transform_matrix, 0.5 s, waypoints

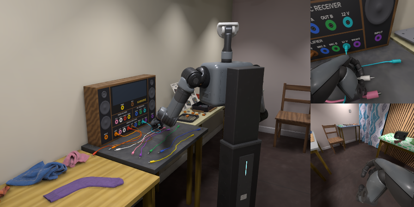R 421 -409 207, 53 -11 -84, -40 -91 -13, 10, tips 18 27 108, 26 65 109, 6 44 75, -13 40 67. L 623 184 1, 21 -40 -89, -76 -64 11, 1, tips 16 -33 107, 25 -55 108, 6 -45 64, -14 -44 59. Base. Camera -1134 986 702, 89 -39 -25, -41 -91 -1
right matrix: 0.748 -0.401 0.529 0.421 -0.408 -0.906 -0.110 -0.409 0.523 -0.134 -0.842 0.207; gripper: 0.010; thumb: 0.018 0.027 0.108; index: 0.026 0.065 0.109; middle: 0.006 0.044 0.075; ring: -0.013 0.040 0.067
left matrix: 0.617 -0.758 0.210 0.623 -0.655 -0.643 -0.397 0.184 0.436 0.107 -0.893 0.001; gripper: 0.001; thumb: 0.016 -0.033 0.107; index: 0.025 -0.055 0.108; middle: 0.006 -0.045 0.064; ring: -0.014 -0.044 0.059
base: 0.000 0.000 0.000

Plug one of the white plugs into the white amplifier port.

right matrix: 0.747 -0.402 0.529 0.420 -0.408 -0.906 -0.111 -0.409 0.524 -0.133 -0.841 0.207; thumb: 0.018 0.028 0.108; index: 0.026 0.066 0.109
left matrix: 0.752 -0.592 0.291 0.569 -0.489 -0.796 -0.357 0.159 0.443 0.126 -0.888 0.057; gripper: 0.000; thumb: 0.018 -0.043 0.103; index: 0.024 -0.045 0.104; ring: -0.014 -0.043 0.057
